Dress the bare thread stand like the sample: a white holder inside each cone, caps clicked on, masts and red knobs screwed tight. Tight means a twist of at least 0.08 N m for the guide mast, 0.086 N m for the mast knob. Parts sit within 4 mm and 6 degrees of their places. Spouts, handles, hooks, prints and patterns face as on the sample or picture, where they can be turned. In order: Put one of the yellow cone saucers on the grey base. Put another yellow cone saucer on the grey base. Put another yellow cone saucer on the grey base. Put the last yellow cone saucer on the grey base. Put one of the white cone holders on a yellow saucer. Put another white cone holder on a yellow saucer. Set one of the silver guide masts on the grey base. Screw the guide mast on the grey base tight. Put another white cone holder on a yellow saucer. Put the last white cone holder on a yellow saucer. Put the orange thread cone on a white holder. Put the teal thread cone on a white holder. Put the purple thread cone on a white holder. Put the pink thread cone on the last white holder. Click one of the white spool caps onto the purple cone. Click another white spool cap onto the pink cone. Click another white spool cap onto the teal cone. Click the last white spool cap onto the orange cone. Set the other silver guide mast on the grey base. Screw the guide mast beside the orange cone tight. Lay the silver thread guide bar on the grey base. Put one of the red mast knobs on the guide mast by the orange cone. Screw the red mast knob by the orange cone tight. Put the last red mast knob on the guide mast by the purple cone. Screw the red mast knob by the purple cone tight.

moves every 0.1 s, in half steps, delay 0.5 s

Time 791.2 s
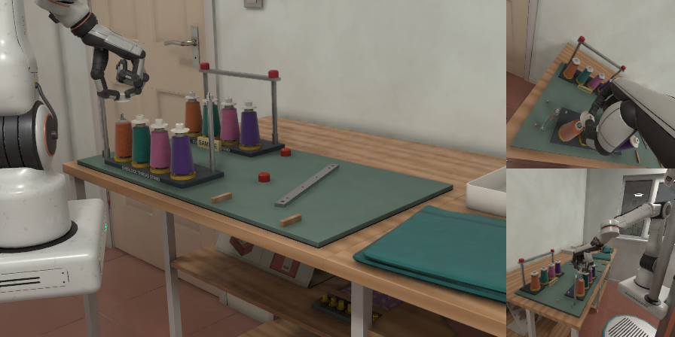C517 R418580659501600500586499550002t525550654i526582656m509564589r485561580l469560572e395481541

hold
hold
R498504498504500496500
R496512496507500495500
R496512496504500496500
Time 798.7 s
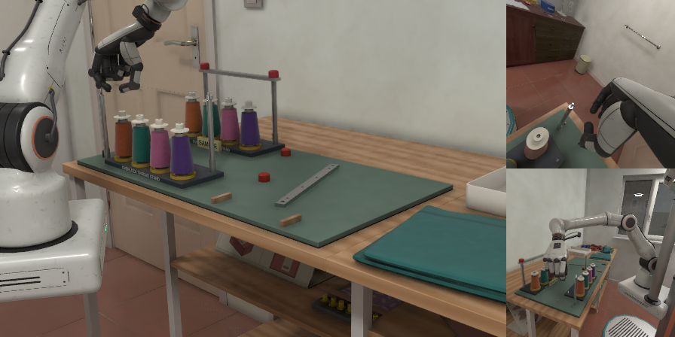C517 R408580687492599489408497539011t525544655i525590656m509561605r486557593l470555584e414504588

R491510485
R485522472
R479528466
R479526466
R481520468
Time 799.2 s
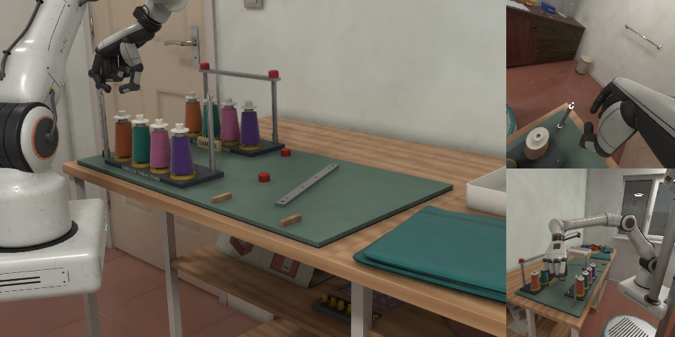C517 R408580687492599488408497538011t525544655i525590656m509561605r486557593l470555584e414504589

R485514470
R489508473
R492502477
R495500485
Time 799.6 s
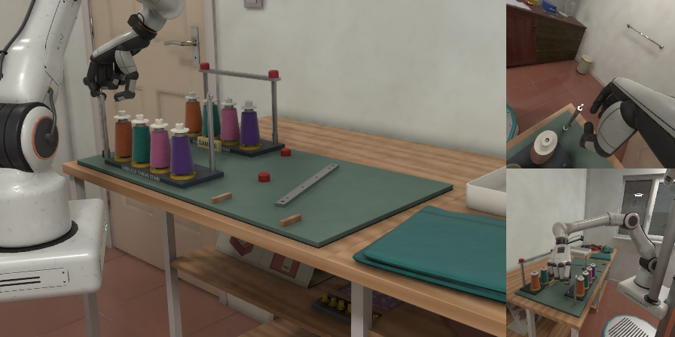C517 R405585681492599488408497538011t525544655i525590656m509561605r486557593l470555584e412501585

hold
hold
hold
hold
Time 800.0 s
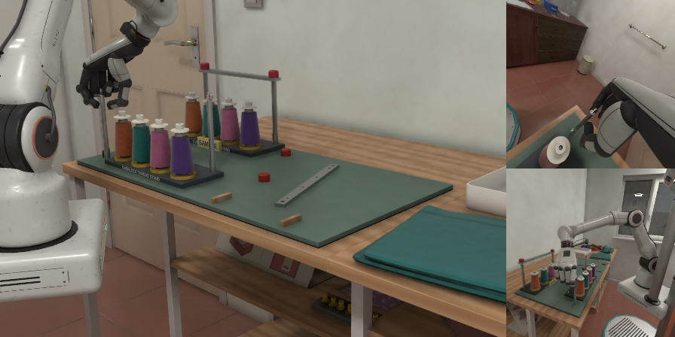C517 R402588676492599488408497538011t525544655i525590656m509561605r486557593l470555584e410497581

Rt500505500i501496500
R500500498
Ri500495500
R500500498t499502500i500495500
R500500498t499502500i500495500
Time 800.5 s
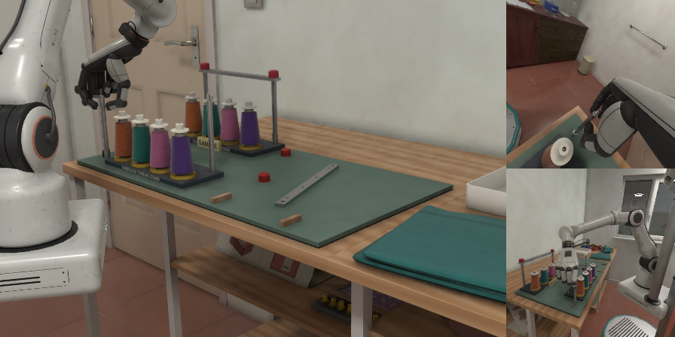C517 R401588675492599488408497538011t525544655i525590656m509561605r486557593l470555584e410496580

Rt500503500i501495500
Rt500503500i500495500
Rt500499500i500495500
Rt501503498i501497498m500500499r500500499l500500499
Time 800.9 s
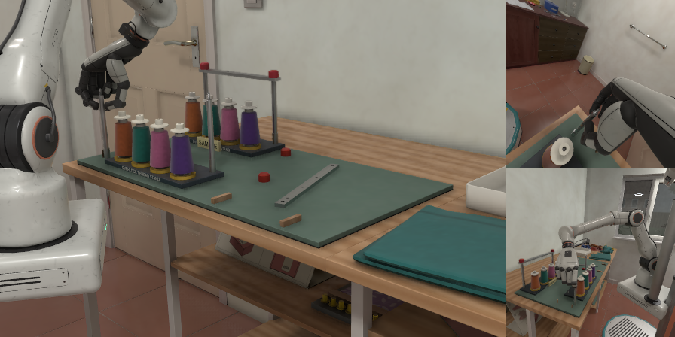C517 R401588675492599488408497538004t525548655i525586656m509561605r486557593l470555584e410497580

Rt501509495i501493495m500500496r500500496l500501497
R500496498t502514493i502490493m500500495l501501496
R500484498i502489494m500500495r500500496l501501496
R502470498t501513494i502488494m500500495r500500496l501501497
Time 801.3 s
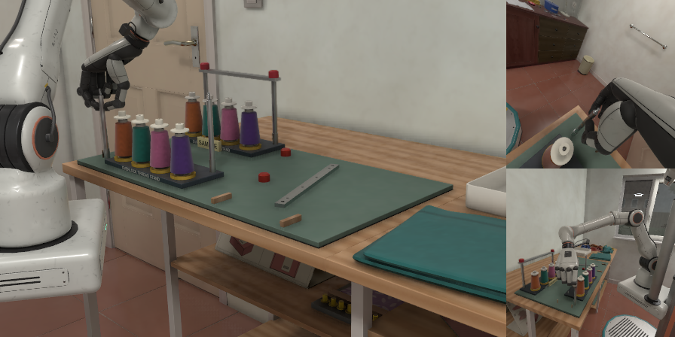C517 R401589675492599488408497538000t524550655i526581657m509561605r486557593l470555584e410497580

R510456499500494500500m500500496r500501496l501501497
R526448501500488500500t502514494m500500496r500501496l500501497
R550456503500478500500i502488494m500500496r500501496l500501497
R570472505500468500500m500500496r500501496l500501497
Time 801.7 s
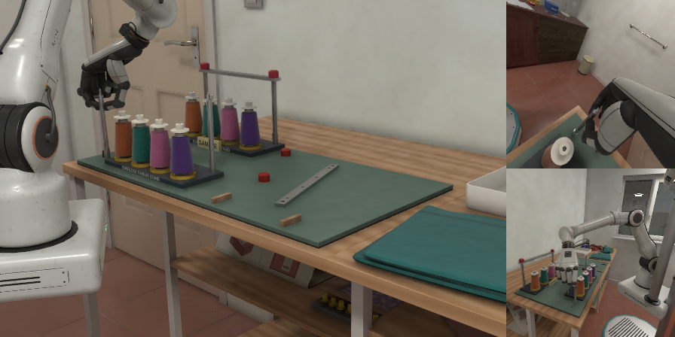C517 R401588675492599488408497538000t525552654i526579655m509561601r486557590l470556581e410497580

R580482508498462500500m500500496r500501496l500501497
R578486508496464500500
R556502503496474500500i503487493m500502498r499502498l500501498
R530518501498486500500
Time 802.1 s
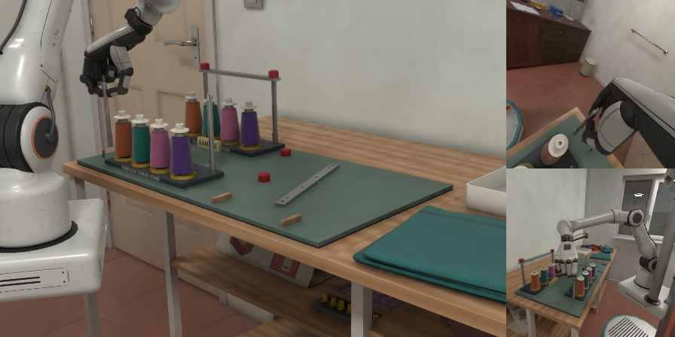C517 R405579675493599489405497532000t524552654i526579656m509562595r486558585l470558576e411497580

R510516499498494498500
R502506498
hold
R500500496
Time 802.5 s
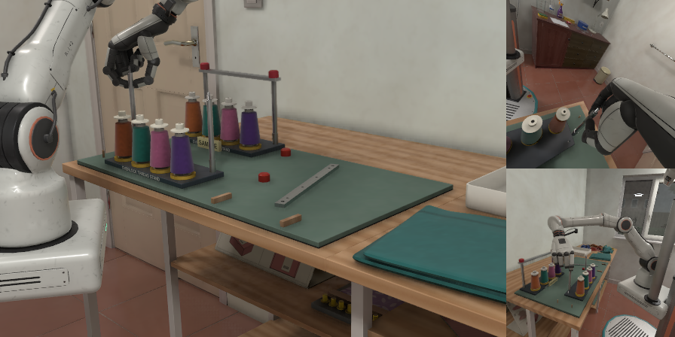C517 R422575677496599487400497507000t524552654i526579656m509562591r486559581l469559573e418507590

hold
hold
hold
hold
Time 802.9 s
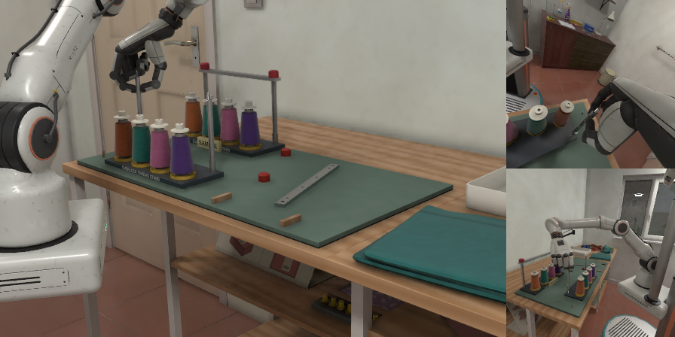C517 R424578677497599486400497503000t524552654i528579656m509564590r486560580l469560572e420512594

R498496498
hold
hold
hold
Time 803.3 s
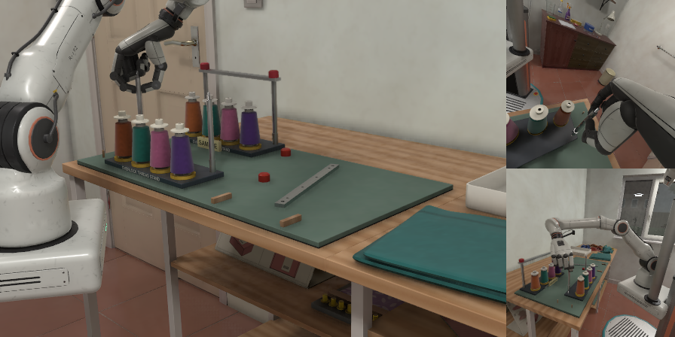C517 R425579677497599486400497503000t524552654i528579656m509564590r486560580l469560572e420512594

R498504500500500502500
R500510502498500502500
R500512502
R498510500
R498508498
R500508496
hold
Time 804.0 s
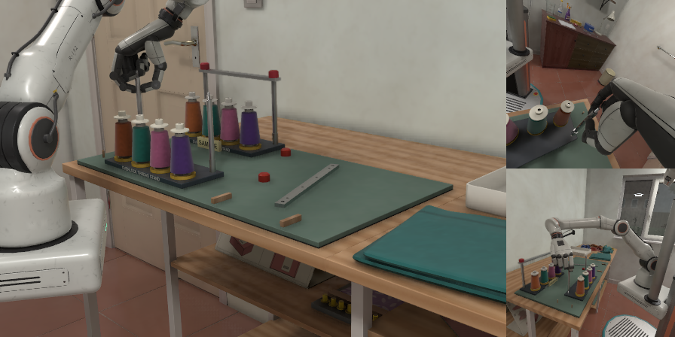C517 R424579677496599486400497503000t524552654i528579656m509564590r486560580l469560572e421512594

hold
hold
hold
R500500498500502500500
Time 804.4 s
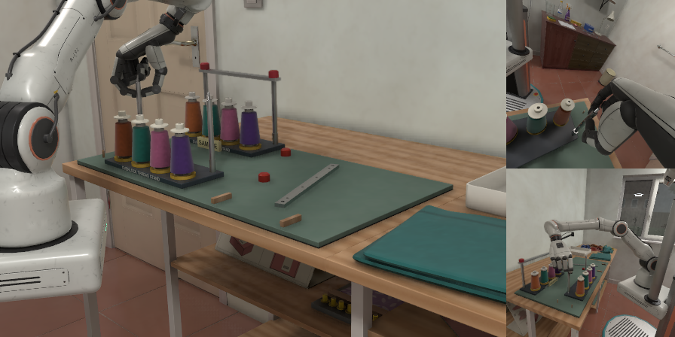C517 R424582677496599485400497503000t524552654i528579656m509564590r486560580l469560572e421514595

R500500498500514500500
R500500496500530500500
R502500496502536500500
R504500496502538500500t503514494i501487493m500501499r500501499
R502500496502538500500
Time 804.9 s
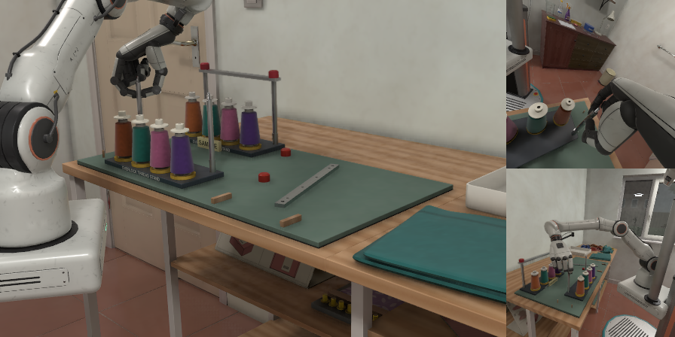C517 R424582677496599485400497503000t524552654i528579656m509564590r486560580l469560572e421514595

R502500496502538500500
R502500496502538500500
R502500496502536500500
R502500496502536500500
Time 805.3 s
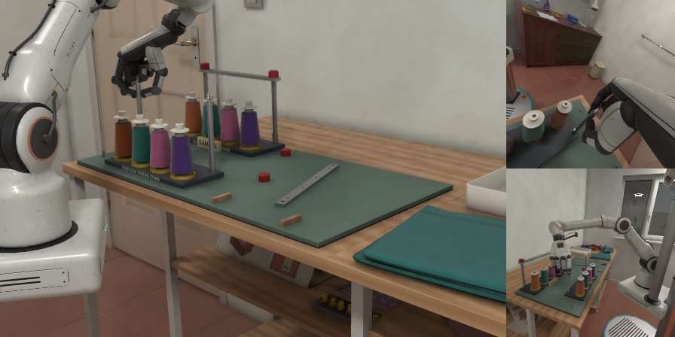C517 R425582677493599486403497524000t524552654i528579656m509564590r486560580l469560572e421508590

R502500496502538498500
R503500494502538498500
R503500494502536500500
R503502494502534500500
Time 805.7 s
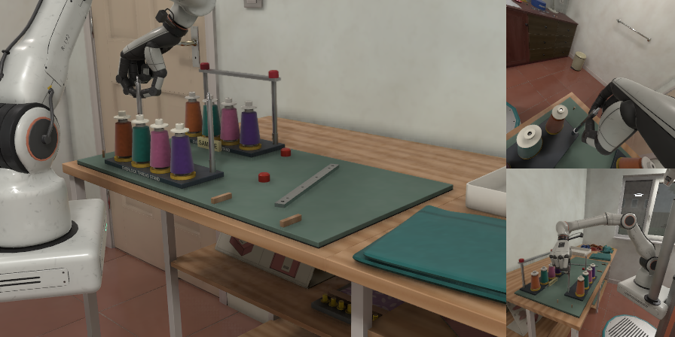C517 R425582677489599488414497550000t525552654i526579656m509565589r486561579l469560572e419501582

R500502496502528498500
R500504496500516498500
hold
hold
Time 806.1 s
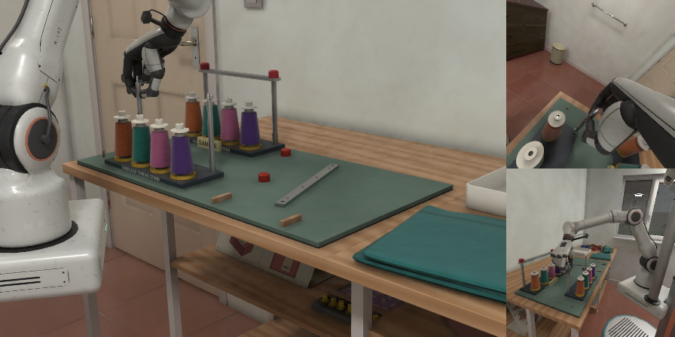C517 R425582677487599492431497572000t525552654i526579656m509565589r486561579l469560572e416494574

hold
R498496498
R498490498
R498486498
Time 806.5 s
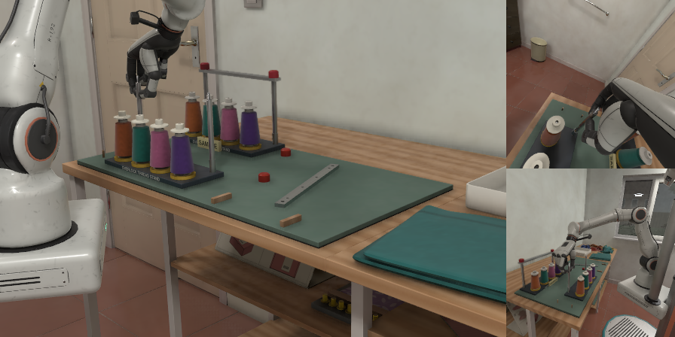C517 R426582677486599494444497583000t525552654i526579656m509565589r486561579l469560572e413491568

R498484498
R500488498
hold
R500496498
hold
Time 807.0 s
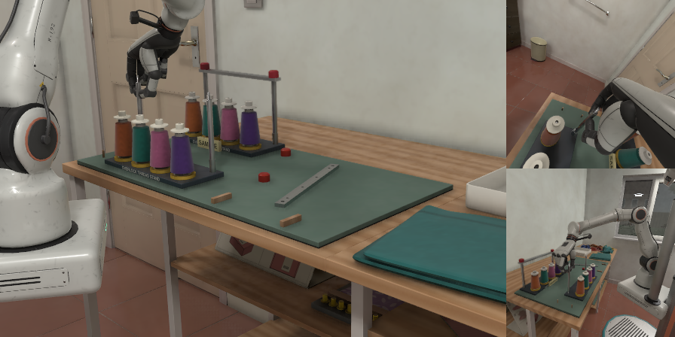C517 R426582677486599494443497582000t525552654i526579656m509565589r486561579l469560572e413490567

hold
hold
R500502498
R500506498
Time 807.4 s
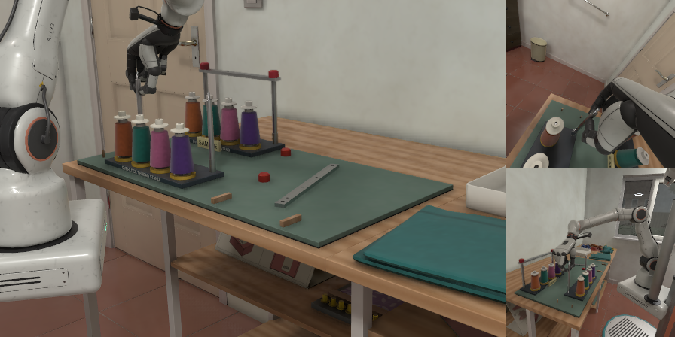C517 R426580677486599494443497582000t525552654i526579656m509565589r486561579l469560572e413490567

R500508498
R500506498
R500506498
R498506498502502498500
hold
R498498498500500500500
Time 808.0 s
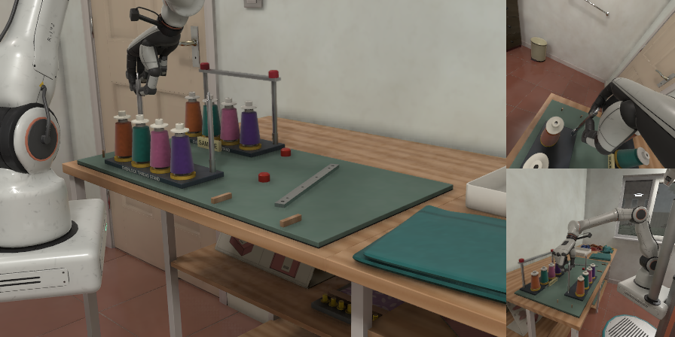C517 R426581677486599494443497582000t525552654i526579656m509565589r486561579l469560572e413490567

hold
hold
R500502496500508500500t502512494i502489494
R500508496500520500500t502511495i502490495
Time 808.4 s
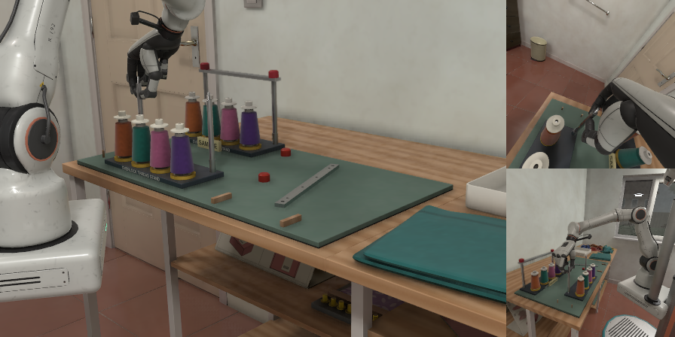C517 R426583677486599495444497583000t525552654i526579656m509565589r486561579l469560572e413490567

R501506494500544500500t502509496i502492496
R501500494502566498500t502508496
R501496492502566498500t502507497i501493497
R501496492502552498500t501507497
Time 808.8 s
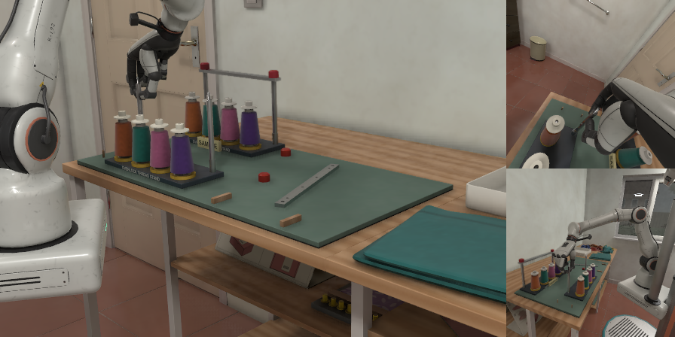C517 R426583677486599494444497583000t525552654i526579656m509565589r486561579l469560572e413490567

R499498494500544498500
R499498494500540498500t501506497i501494497
R499498492500540498500
R499498492500540498500
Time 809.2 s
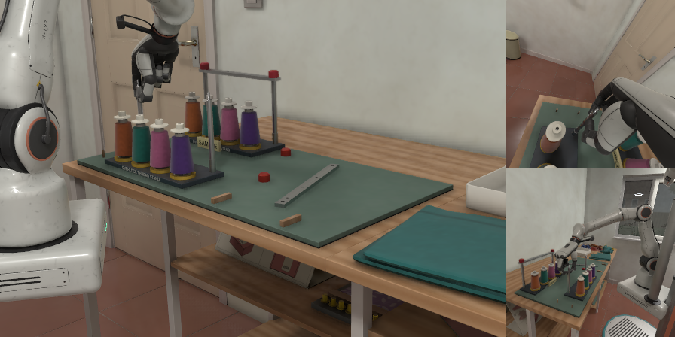C517 R426584677485599498471497596000t525552654i527579656m509565589r486561579l469560572e408486559

R499498494500536498500
R499498494500532498500
R499498494500532498500
R499498494500530498500
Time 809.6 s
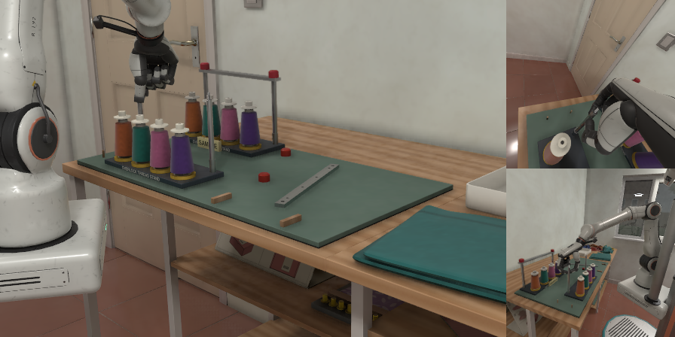C517 R426584676485599504507497600000t525552654i526580656m509565589r486561579l469560572e403483551

R499498494500530498500
R499500494500532498500
R497500494498532498500
R497498494498536498500
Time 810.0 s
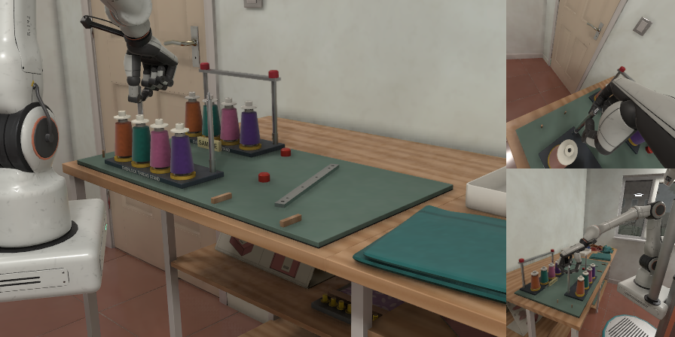C517 R426584676487599508534497594000t525552654i526580656m509565589r486561579l469560572e400482546

R497500494500544498500
R497500494500548498500
R497498494498548498500
R496498496498552500500t500504498
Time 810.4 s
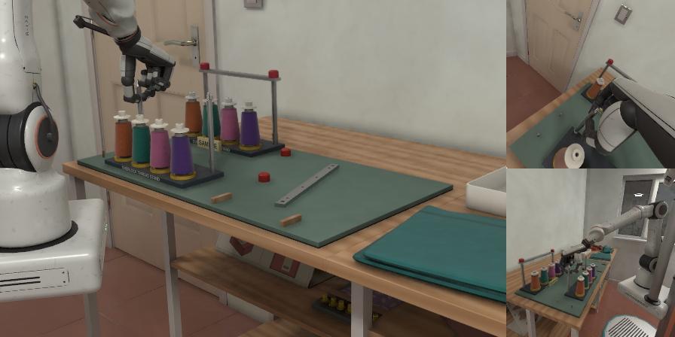C517 R426584675490599511555496583000t525552654i526580656m509565589r486561579l469560572e398482544

R494500495500568500500
R494500495498582498500
R492500497498588498500
R492500499498588498500
